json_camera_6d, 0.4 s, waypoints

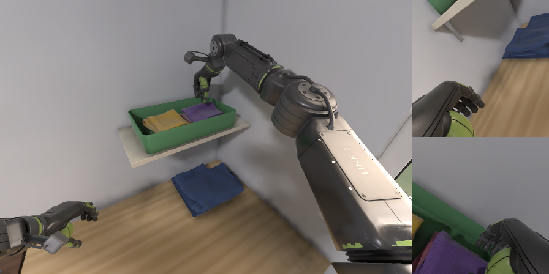R -18 -161 653, -4 80 60, -46 -55 70, 44, tips 15 17 124, 21 76 125, 4 76 125, -12 76 121, -28 78 109. L -339 261 451, 1 79 62, -4 62 -79, 50, tips 15 -14 125, 21 -80 126, 4 -79 125, -13 -80 122, -28 -82 109. Base. Head -18 32. Camera 1462, 0 -85 -53
{"right": {"position": [-0.018, -0.161, 0.653], "rotation": [-0.886, 0.246, -0.393, -0.462, -0.550, 0.696], "gripper": 0.044, "thumb": [0.015, 0.017, 0.124], "index": [0.021, 0.076, 0.125], "middle": [0.004, 0.076, 0.125], "ring": [-0.012, 0.076, 0.121], "little": [-0.028, 0.078, 0.109]}, "left": {"position": [-0.339, 0.261, 0.451], "rotation": [0.999, 0.019, -0.036, -0.040, 0.615, -0.787], "gripper": 0.050, "thumb": [0.015, -0.014, 0.125], "index": [0.021, -0.080, 0.126], "middle": [0.004, -0.079, 0.125], "ring": [-0.013, -0.080, 0.122], "little": [-0.028, -0.082, 0.109]}, "base": [0.000, 0.000, 0.000], "head": [-0.314, 0.559]}

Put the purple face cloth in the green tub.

{"right": {"position": [0.003, -0.161, 0.633], "rotation": [-0.874, 0.255, -0.413, -0.485, -0.507, 0.712], "gripper": 0.044, "thumb": [0.016, 0.017, 0.124], "index": [0.021, 0.076, 0.126], "middle": [0.004, 0.077, 0.125], "ring": [-0.013, 0.076, 0.121], "little": [-0.028, 0.078, 0.109]}, "left": {"position": [-0.340, 0.261, 0.451], "rotation": [0.999, 0.019, -0.036, -0.040, 0.615, -0.787], "gripper": 0.051, "thumb": [0.015, -0.014, 0.125], "index": [0.020, -0.080, 0.125], "middle": [0.004, -0.079, 0.125], "ring": [-0.012, -0.080, 0.122], "little": [-0.028, -0.082, 0.109]}, "base": [0.000, 0.000, 0.000], "head": [-0.314, 0.561]}
